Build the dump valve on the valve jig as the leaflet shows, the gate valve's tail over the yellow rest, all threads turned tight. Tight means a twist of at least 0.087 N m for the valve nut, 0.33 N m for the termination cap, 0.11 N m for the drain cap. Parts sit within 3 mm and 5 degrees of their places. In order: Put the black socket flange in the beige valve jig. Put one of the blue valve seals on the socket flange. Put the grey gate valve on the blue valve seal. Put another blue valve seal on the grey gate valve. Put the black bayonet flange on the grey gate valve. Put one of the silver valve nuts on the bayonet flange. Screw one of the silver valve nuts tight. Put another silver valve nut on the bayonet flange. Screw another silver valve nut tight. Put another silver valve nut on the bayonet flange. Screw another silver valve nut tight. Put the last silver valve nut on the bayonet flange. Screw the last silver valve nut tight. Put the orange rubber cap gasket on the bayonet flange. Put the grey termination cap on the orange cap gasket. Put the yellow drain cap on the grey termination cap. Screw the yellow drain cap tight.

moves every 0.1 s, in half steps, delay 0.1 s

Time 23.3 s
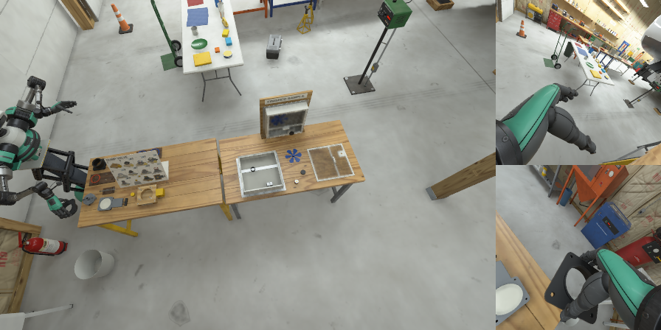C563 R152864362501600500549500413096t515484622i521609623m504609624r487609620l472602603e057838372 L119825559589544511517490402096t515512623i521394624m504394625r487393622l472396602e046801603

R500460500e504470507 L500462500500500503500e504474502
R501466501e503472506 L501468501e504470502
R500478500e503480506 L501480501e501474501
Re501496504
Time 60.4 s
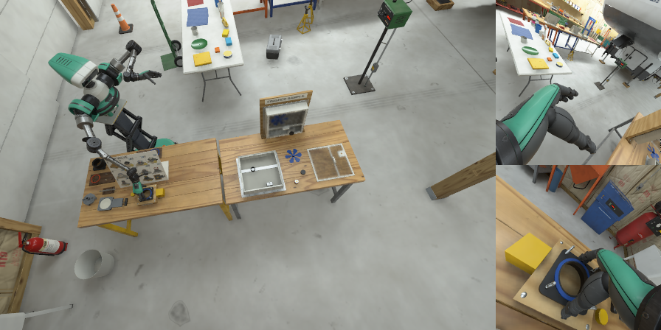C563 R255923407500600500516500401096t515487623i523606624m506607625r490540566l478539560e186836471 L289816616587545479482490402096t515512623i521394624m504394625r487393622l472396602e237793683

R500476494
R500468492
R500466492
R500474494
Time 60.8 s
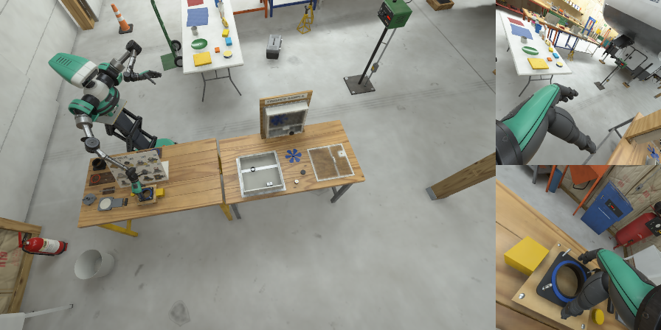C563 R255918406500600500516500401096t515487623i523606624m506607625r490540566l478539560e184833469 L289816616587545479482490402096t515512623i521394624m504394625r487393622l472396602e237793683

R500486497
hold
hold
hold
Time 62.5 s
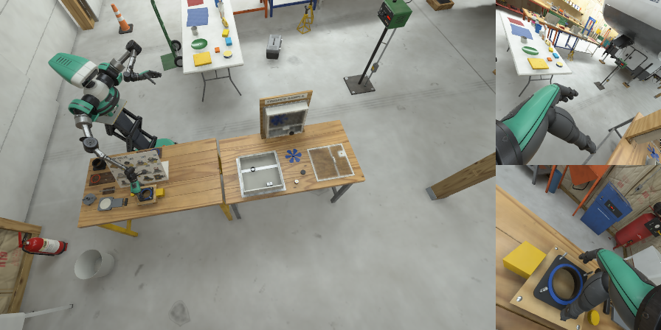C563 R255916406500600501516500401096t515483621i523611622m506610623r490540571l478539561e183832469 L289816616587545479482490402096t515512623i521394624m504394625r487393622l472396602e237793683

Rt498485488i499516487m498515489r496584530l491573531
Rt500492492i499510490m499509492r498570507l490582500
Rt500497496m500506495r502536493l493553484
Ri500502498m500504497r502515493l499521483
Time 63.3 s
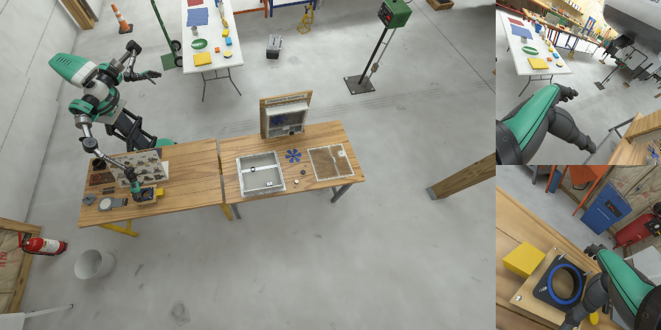C563 R255914406500600500516500401096t515466609i521625611m504627612r487625610l470621588e183832468 L289816616587545479482490402096t515512623i521394624m504394625r487393622l472396602e237793683

R461424493489500494500t500504504i500497503m500496504l501497503
R445400492483500491500r500499501
R434388491476502487500t500503502
R422386491466504482500t500500499i500498501m500498501
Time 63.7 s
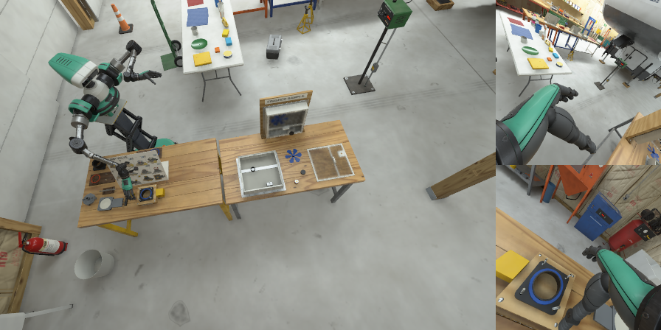C563 R246897404505599490516489402096t515471614i521621615m504622616r487622612l471618591e167824463 L289816616587545479482490402096t515512623i521394624m504394625r487393622l472396602e237793683

R413392489458506479500t500499499i501500500m500499500
R403404488451508478500i500499500
R394418485450512476500t500503502i500498501m500499500e380502528
R384440483455512479500t500507504i500495502m500498501e390504535
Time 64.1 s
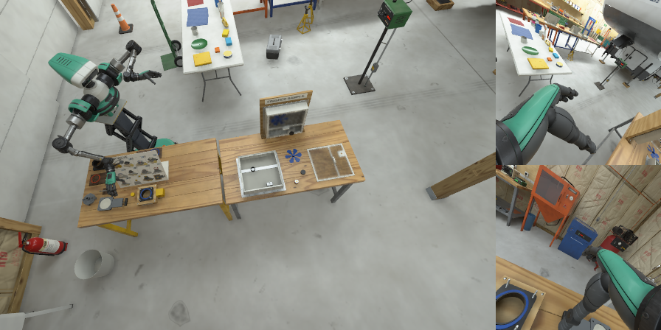C563 R225873400520587455504453412096t515471613i521620615m504621616r487622612l472618591e134821465 L289816616587545479482490402096t515512623i521394624m504394625r487393622l472396602e237793683

R377462479466512485500t500508504m500497501e397504543
R375488476486508494500t500499499i500503498m500501499e407498544
R375516473508504503500i500504498m500502499e418496547
R383546470529500513500i500504498e438488539 Le500496500
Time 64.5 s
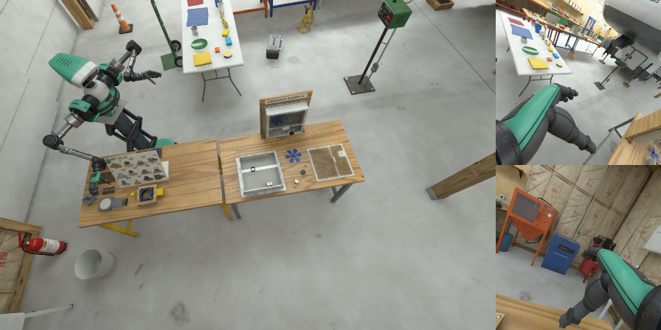C563 R203869395522579443496442419096t515476616i521618616m504620616r487622612l472618591e118821471 L289816616587545479482490402096t515512623i521394624m504394625r487393622l472396602e237793683

R395570470546498520500e465480525
R414592474553498521500e496478504
R430604476553498521500e522482485
R445620480546498520500
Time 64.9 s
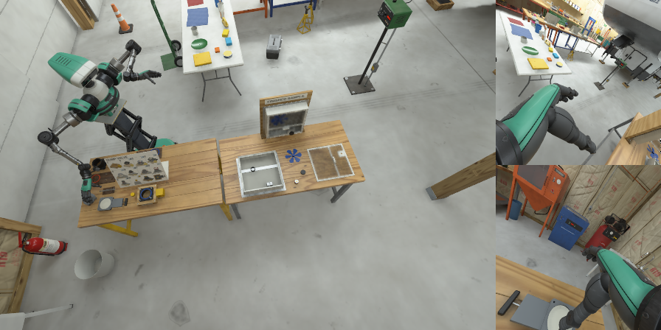C563 R182886391511595471503471404096t515474614i521621614m504621616r487622612l472618591e110818476 L289816616587545479482490402096t515512623i521394624m504394625r487393622l472396602e237792683

R457620483538500514500
R465618489527500511500
R472604494518502508500
R482576495511502506500
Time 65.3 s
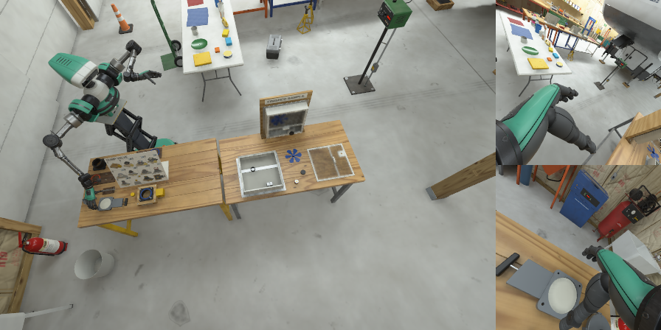C563 R173911388502600496506496400096t514473614i521621614m504621616r487622612l472618591e121818470 L289816616587545479482490402096t515512623i521394624m504394625r487393622l472396602e237793683

R490550498
R496524498501500501500
R497508500
R499500501
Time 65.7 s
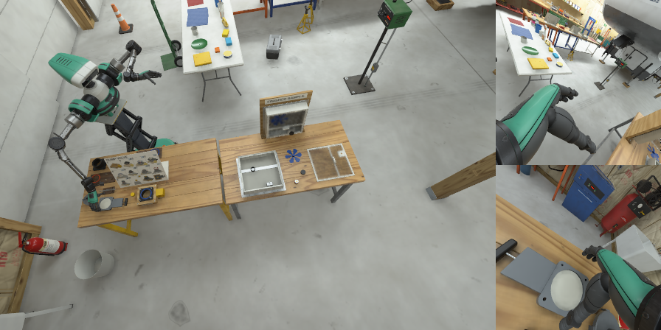C563 R171921388500600500506500400096t514473614i521621614m504621616r487622612l472618591e129820466 L289816616587545479482490402096t515512623i521394624m504394625r487393622l472396602e237793683

hold
hold
R501504501
R506510503500498500500
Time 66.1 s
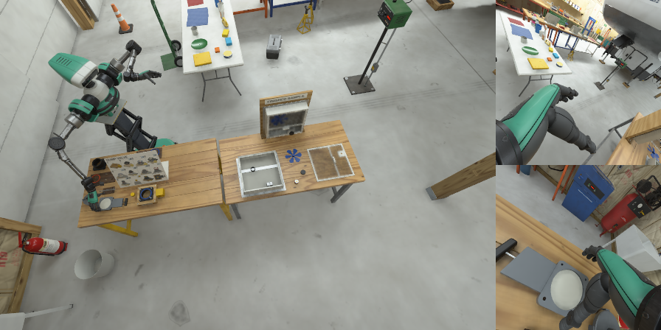C563 R171921388500600500505500400096t514473614i521621614m504621616r487622612l472618591e129820466 L289816616587545479482490402096t515512623i521394624m504394625r487393622l472396602e237793683

R507522504500496500500
R508530506500496500500
R507538504499496499500
R506542503
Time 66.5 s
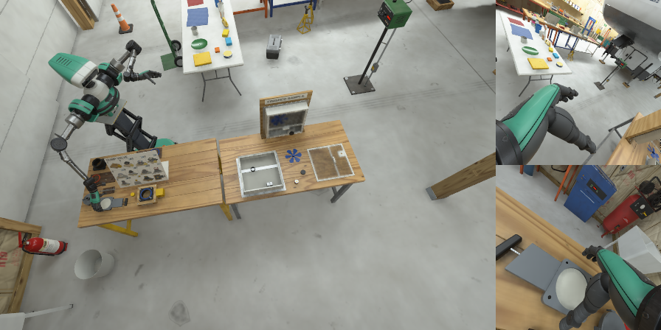C563 R173927389500600500508500400096t514473614i521621614m504621616r487622612l472618591e133822465 L289816616587545479482490402096t515512623i521394624m504394625r487393622l472396602e237793683

R501540501500498500500
R501534501
R499524501
R500516500
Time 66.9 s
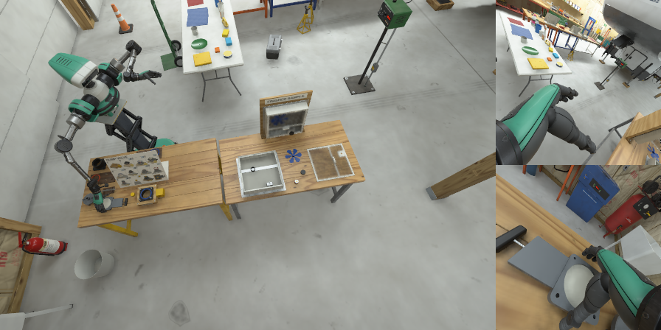C563 R173934389500600500509500400096t514473614i521621614m504621616r487622612l472618591e138824464 L289816616587545479482490402096t515512623i521394624m504394625r487393622l472396602e237793683

hold
R500502500
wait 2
Rt501501501i500500501m500499501r500498501l500499501
Rt501506504i500494505m500493505r500492505l500494505
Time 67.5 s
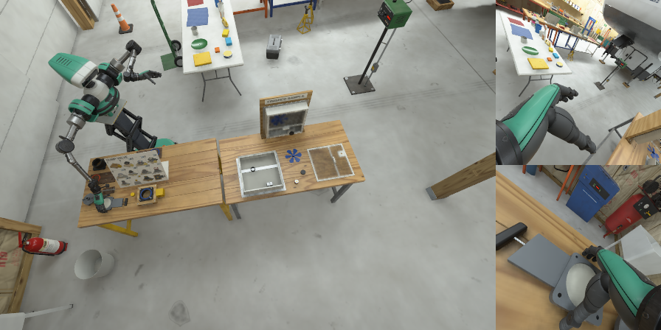C563 R173935389500600500509500400096t514473614i521621614m504621616r487622612l472618591e141825463 L289816616587545479482490402096t515512623i521394624m504394625r487393622l472396602e237793683

Rt501512507i500488508m500488508r500488508l500490508
Ri500486508m500488507r500489507l500490508
Rt500507504i500486506m500488505r500488505l500490507
Rt500502501i500496501m500501499r500495502l500495504
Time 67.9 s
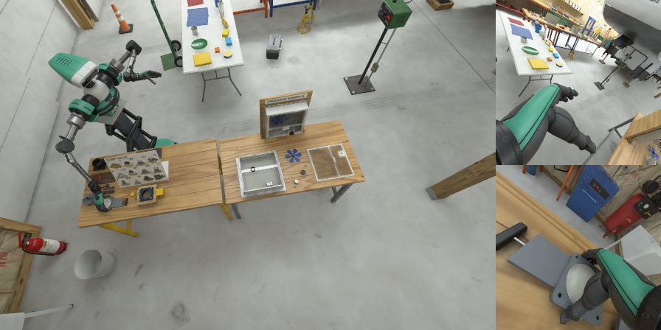C563 R173935389500600500509500400096t515481620i521611622m504609624r487609620l471607600e140825463 L289816616587545479482490402096t515512623i521394624m504394625r487393622l472396602e237793682

Rt500505501i500494502m500500499r500499500
Rt500516503i500491502m500499499r500500501
Rt500520505i500488504m500494501
Rr500498501
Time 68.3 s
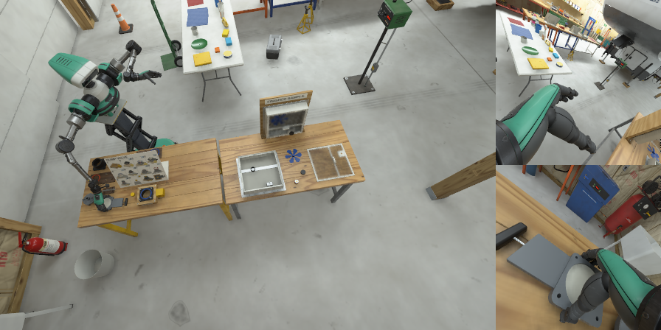C563 R173935389500600500509500400096t516485621i521611621m504610622r487610621l471604602e140825463 L289816616587545479482490402096t515512623i521394624m504394625r487393622l472396602e237793682

Rt498519503i499481506m500490503r500494502l501497502
hold
Rt498519503
hold
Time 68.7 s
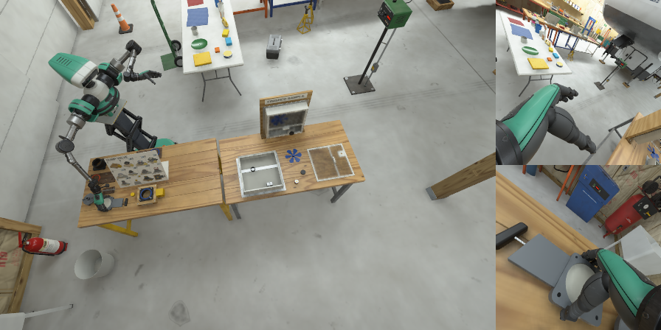C563 R173935389500600500509500400096t516486621i521612621m504609624r487609621l472602604e140825463 L289816616587545479482490402096t515512623i521394624m504394625r487393622l472396602e237793683

R500496500
R500486500
R504468502
R508450503
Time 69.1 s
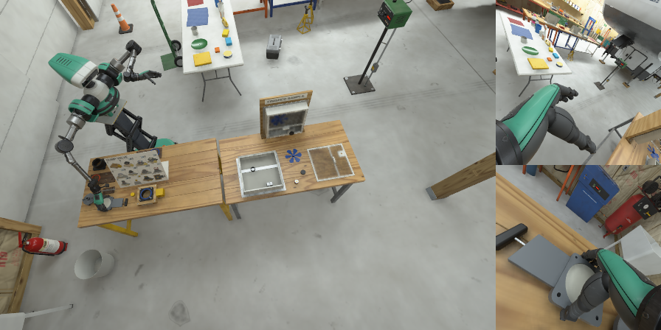C563 R173933389500600500509500400096t516485621i521611622m504609624r487609621l472601604e138824464 L289816615587545479482490402096t515512623i521394624m504394625r487393622l472396602e237793682

R530434508t497518503i500481506r501494502
R552424511
R582422516500498500500
R604426520500496500500
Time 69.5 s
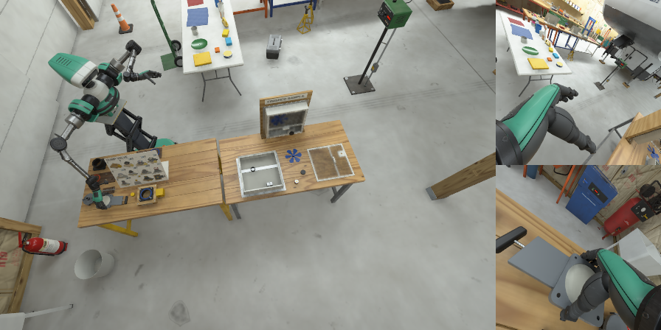C563 R181920391500600500509500400096t516485621i522611622m504609624r487609621l472601604e132821465 L289816616587545479482490402096t515512623i521394624m504394625r487393622l472396602e237793682

R621432523
R625438524501496499500
R627442526
R627444526501496499500
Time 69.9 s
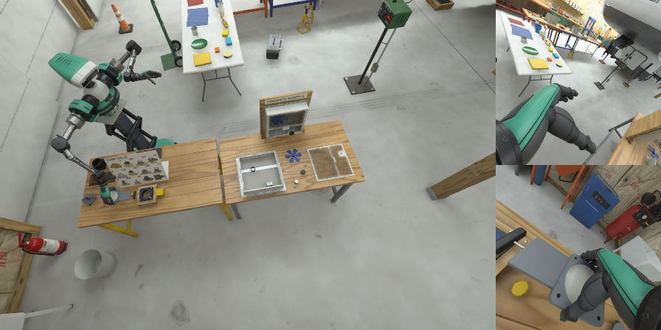C563 R205906396500600500512500401096t515485621i522611622m504609624r488609621l472601604e136821464 L289816615587545479482490402096t515512623i521394624m504394625r487393622l472396602e237793682

R630446526
R631450525500496500500
R632458526
R632466526499496499500
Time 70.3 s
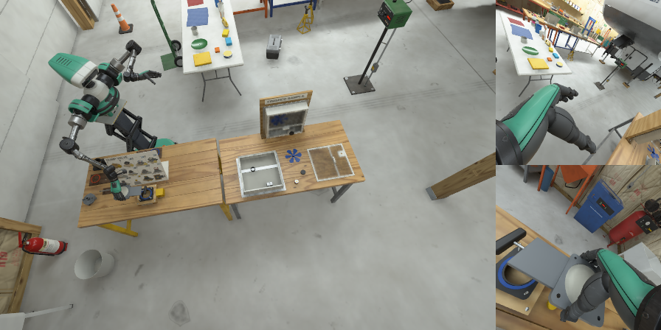C563 R236895401500600500514500401096t515484621i522611622m504608624r488608621l472601604e157823462 L289816616587545479482490402096t515512623i521394624m504394625r487393622l472396602e237793682

R624476526
R607486522
R579498516500498500500
R551502510
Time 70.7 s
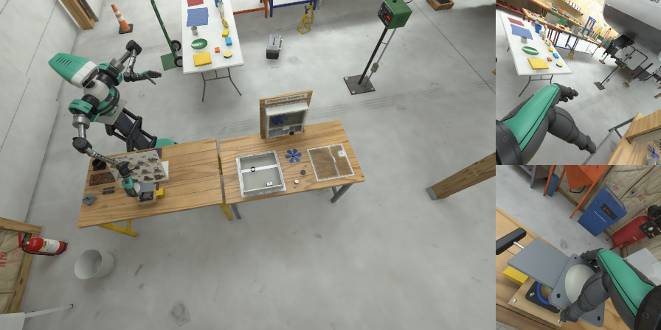C563 R258892406500600501516501401096t515484621i522611622m504608624r488608621l472601604e177826466 L289816616587545479482490402096t515512623i521394624m504394625r487393622l472396602e237793682

R524502505
hold
hold
R497498500499500499500
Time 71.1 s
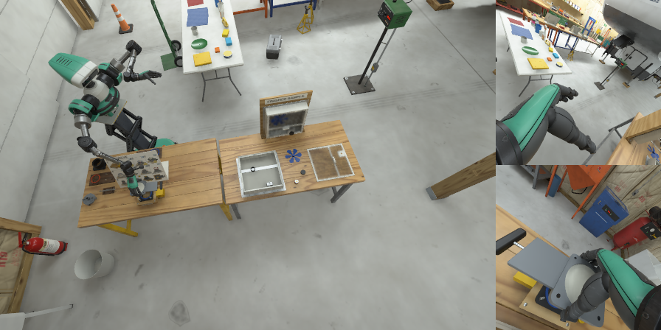C563 R261893406500600500516500401096t515484621i522611622m504608624r488608621l472601604e181827467 L289816616587545479482490402096t515512623i521394624m504394625r487393622l472396602e237793682

hold
hold
R500504500e506494500
R500516500
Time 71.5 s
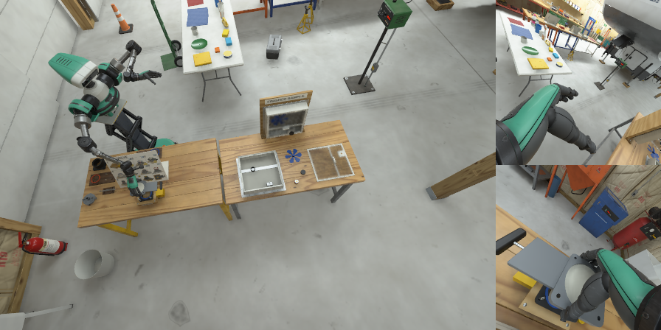C563 R261893406500600500516500401096t515484621i522611622m504608624r488608621l472601604e181826467 L289816616587545479482490402096t515512623i521394624m504394625r487393622l472396602e237793683

R500534500
R499550501i498482505m501492501
R501556501500500497500
R501554501
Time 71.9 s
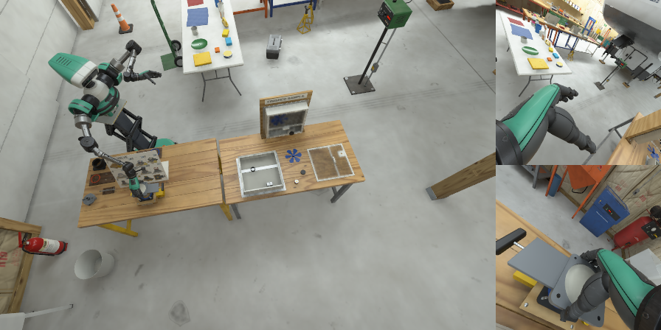C563 R261901406500600500516500401096t515484621i521611622m504608624r488608621l472601604e183829468 L289816616587545479482490402096t515512623i521394624m504394625r487393622l472396602e237793683

R501542501
R500524500
R499508501
R497500500
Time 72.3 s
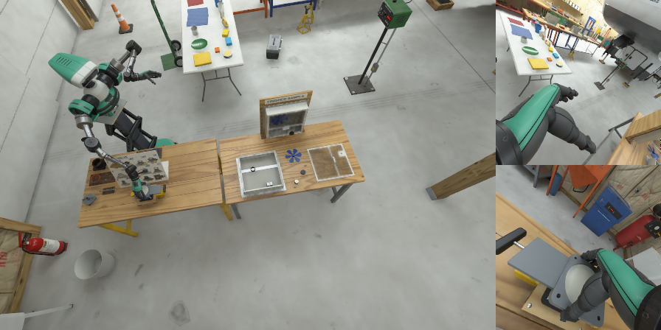C563 R262910406501600500516500401096t515484621i521610622m504608624r487608621l472601604e186833470 L289816615587545479482490402096t515512623i521394624m504394625r487393622l472396602e237793682

hold
hold
hold
R500500500500498497500
R500502500499498496500
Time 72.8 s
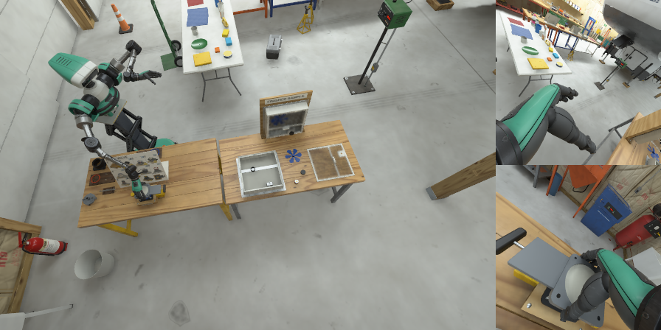C563 R262910406501600500516500401096t515484621i521610622m504608624r487608621l472601604e186833470 L289816616587545479482490402096t515512623i521394624m504394625r487393622l472396602e237793683

R497504500497498494500
R499506501497496491500
R499508501497496491500
R499508501499498493500
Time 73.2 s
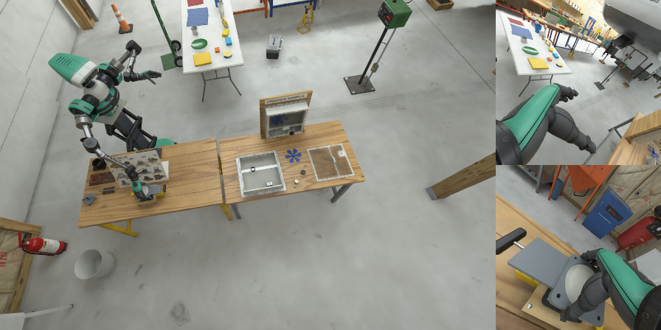C563 R262912406507600498519497402096t515484621i521610622m504608624r487608621l472601604e183834469 L289816616587545479482490402096t515512623i521394624m504394625r487393622l472396602e237793682

R499510501
R499510501
R500508500
R500508500
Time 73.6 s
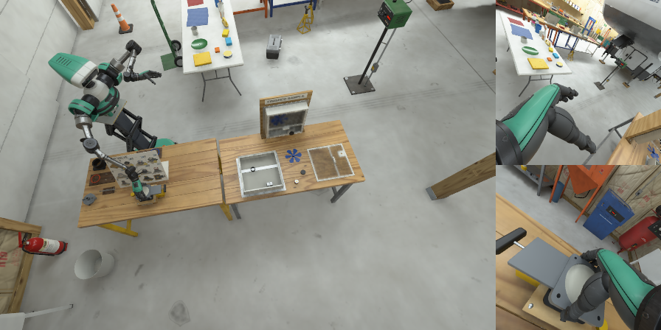C563 R261914406508600498519497402096t515484621i521611622m504608624r487608621l472601604e182834469 L289816616587545479482490402096t515512623i521394624m504394625r487393622l472396602e237793683

R500510500
R501510501
R500508503
R500508503
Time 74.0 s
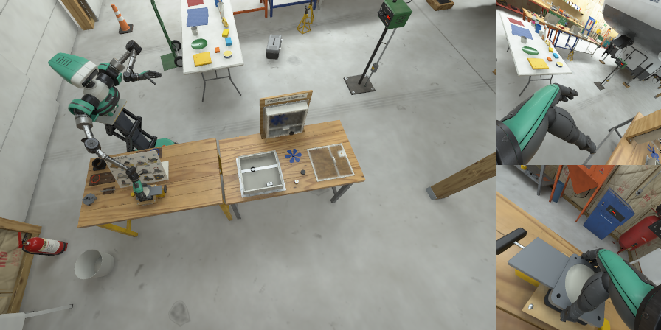C563 R261917406508600498519497402096t515485621i521611622m504609624r487608621l472601604e184836470 L289816615587545479482490402096t515512623i521394624m504394625r487393622l472396602e237793682

R500508503
R501508501
R500508500
R499508501
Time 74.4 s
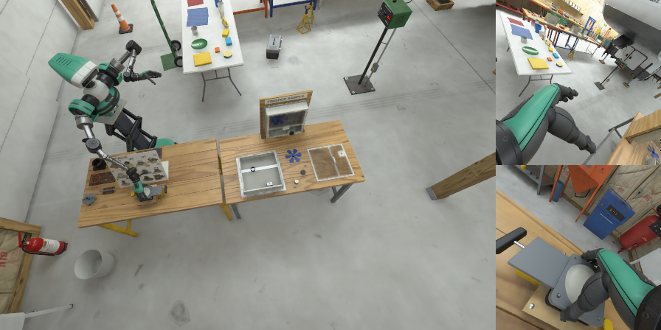C563 R262919406508600498519497402096t515485621i521611622m504609624r487608621l472601604e185838471 L289816615587545479482490402096t515512623i521394624m504394625r487393622l472396602e237793682

R499508501
R500510503
R500510503
R501508501
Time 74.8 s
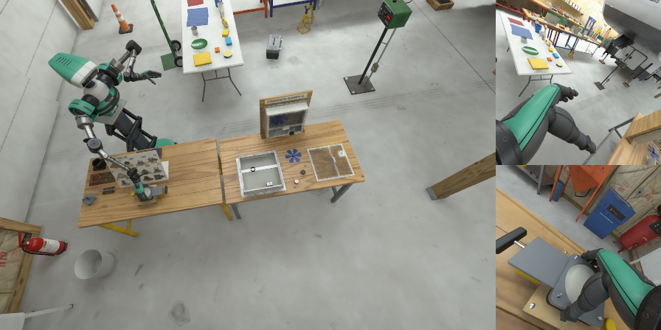C563 R261921406508600498519497402096t515485621i521611622m504609624r487608621l472601604e186839472 L289816615587545479482490402096t515512623i521394624m504394625r487393622l472396602e237793683

R500508500
R499508501
R499510501
R501508501
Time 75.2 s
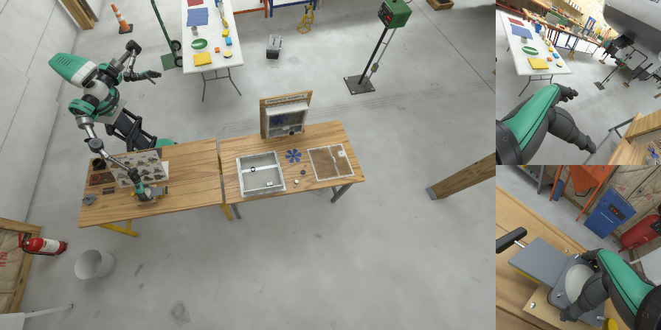C563 R261923406508600499519497402096t516485621i521611622m504609624r487608621l472601604e187840473 L289816616587545479482490402096t515512623i521394624m504394625r487393622l472396602e237793682

hold
R500498500
hold
Rm502491501
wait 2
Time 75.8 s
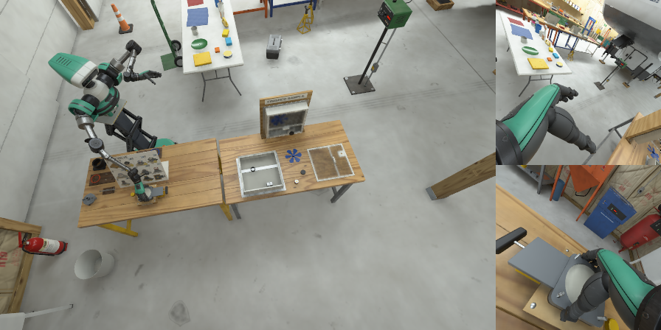C563 R261923406508600499519497402096t515485621i521611622m504609624r487608621l472601604e187840473 L289816616587545479482490402096t515512623i521394624m504394625r487393622l472396602e237793682

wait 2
R500502497
R503506497
R504506499
R506506503
R506506506
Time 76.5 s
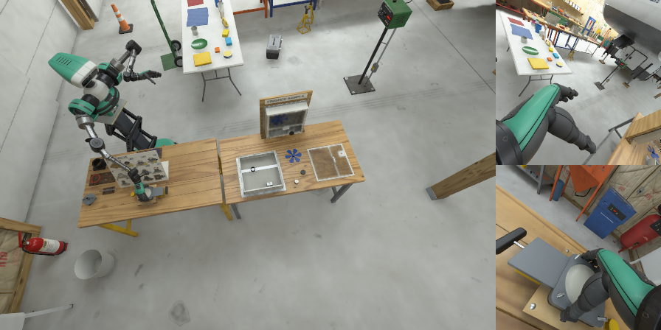C563 R262923406508600499519497402096t515484621i521610622m504608624r487608622l472601604e188841474 L289816616587545479482490402096t515512623i521394624m504394625r487393622l472396602e237793683

R503508509
R498508510
R496508507
R493508504
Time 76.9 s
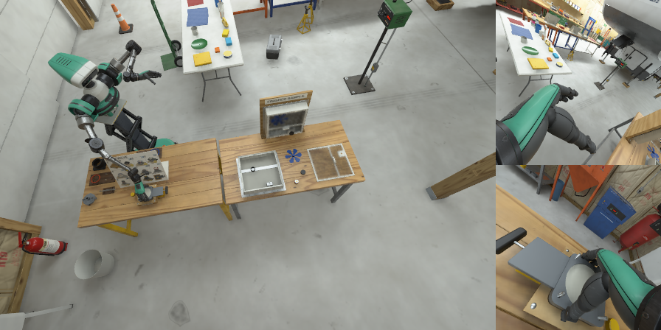C563 R262923406508600498518497402096t515485621i521611622m504609624r487609621l472601604e187840473 L289816615587545479482490402096t515512623i521394624m504394625r487393622l472396602e237793682

R493508501
R496508498
R499508496
R502510496
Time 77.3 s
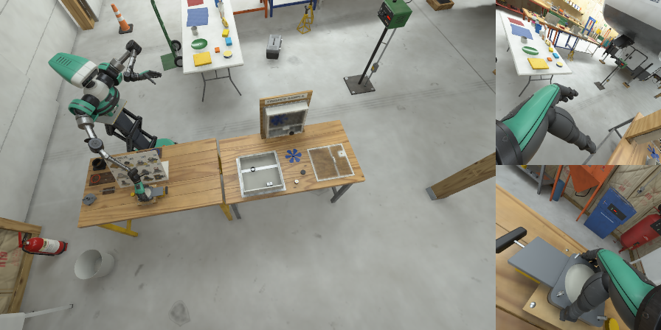C563 R261923406508600499519497402096t516485621i521611622m505609624r488609621l472601604e187840473 L289816616587545479482490402096t515512623i521394624m504394625r487393622l472396602e237793683

R503510497
R501508501
Rt496518503i499482505m501491502
hold
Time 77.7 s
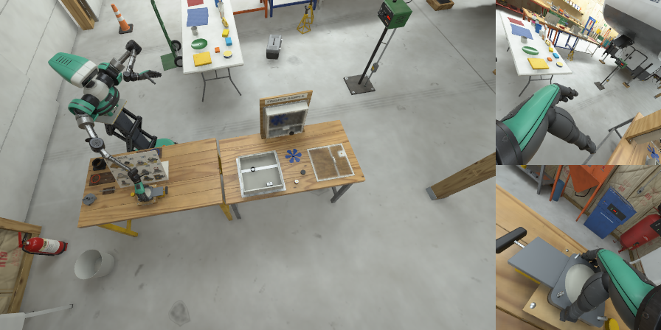C563 R261923406508600499519497402096t516485621i521611622m505609624r488608621l472601604e188841474 L289816616587545479482490402096t515512623i521394624m504394625r487393622l472396602e237793683

hold
R500498500500500500500
hold
R501500499
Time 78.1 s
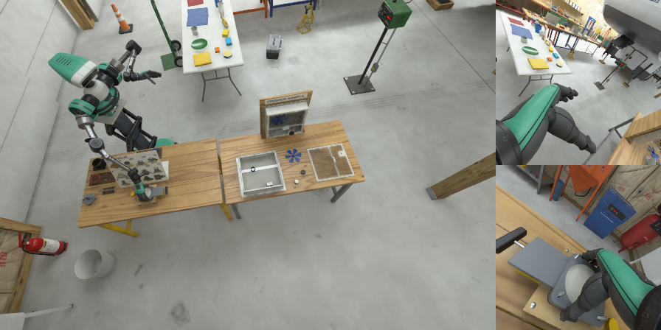C563 R261923406508600499519497402096t516485621i521611622m505609624r488608621l472601604e187841473 L289816616587545479482490402096t515512623i521394624m504394625r487393622l472396602e237793682

hold
hold
R500498500
hold
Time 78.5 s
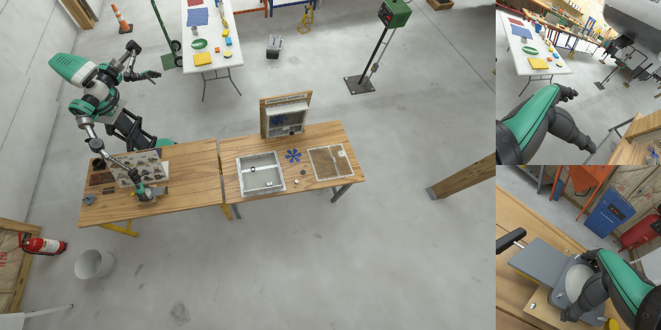C563 R262923406508600499519497402096t515485621i521610622m505608624r488608621l472601604e187841473 L289816616587545479482490402096t515512623i521394624m504394625r487393622l472396602e237793682

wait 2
Rt499515503i500485505m501492501r500495501
R499504501t499506502i500494503m500497501r500498500
R500510503t500499500i500500499m500501500r500501500
R500510503500498500500t500499499i500500499m500501499r500501500l500501499
